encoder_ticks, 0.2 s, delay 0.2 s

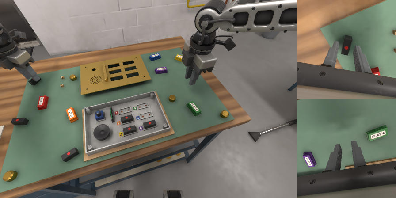R joints 101 33 -113 92 -82 73 -51, 476 -152 89, 0 0 -100, -95 -30 0, 23. L joints 90 50 -112 47 -75 73 -22, 530 482 44, 0 0 -100, -29 -96 0, 33. Torso joints 425. Base. Head 0 53. Camera 114 0 449, 60 0 -80, 0 -100 0
3193,2425,765,3100,1120,2878,1466,23,3067,2617,771,2585,1200,2882,1798,33,425,0,0,2048,2049,2654

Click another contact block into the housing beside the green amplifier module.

3193,2425,765,3100,1120,2878,1466,23,3049,2611,773,2574,1203,2869,1793,33,425,0,0,2048,2049,2654
